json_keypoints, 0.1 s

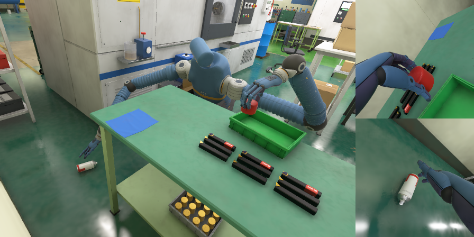R 851 -493 156, -10 6 -99, 91 -40 -11, 21, tips 62 121 83, 25 140 130, 5 173 117, -1 133 132. L 627 520 980, 24 -10 -97, -87 41 -26, 69, tips 15 -2 144, 23 -86 143, 6 -86 144, -10 -81 137. Camera 1444 740 1365, -68 -51 -53, -64 76 10
{"right": {"points": [862.6, -500.0, 274.8, 832.4, -484.9, 157.9, 869.2, -501.3, 153.3], "thumb": [61.7, 120.6, 83.4], "index": [25.3, 139.5, 129.8], "middle": [4.8, 172.8, 117.1], "ring": [-0.7, 133.5, 132.2]}, "left": {"points": [598.0, 531.9, 1095.8, 587.9, 538.4, 968.4, 665.5, 501.7, 991.4], "thumb": [15.1, -2.1, 144.1], "index": [23.3, -86.0, 143.1], "middle": [5.9, -86.1, 143.5], "ring": [-10.2, -81.0, 137.4]}}

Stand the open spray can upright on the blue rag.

{"right": {"points": [862.2, -500.0, 273.5, 824.1, -481.5, 157.5, 876.5, -504.8, 151.0], "thumb": [87.4, 82.4, 105.5], "index": [23.8, 127.4, 136.3], "middle": [4.8, 157.3, 129.2], "ring": [-1.2, 130.0, 133.2]}, "left": {"points": [598.6, 532.0, 1094.8, 594.9, 535.4, 969.4, 659.4, 504.9, 988.4], "thumb": [17.3, -28.4, 146.3], "index": [21.3, -62.6, 139.4], "middle": [5.9, -73.6, 141.1], "ring": [-10.2, -81.1, 137.3]}}
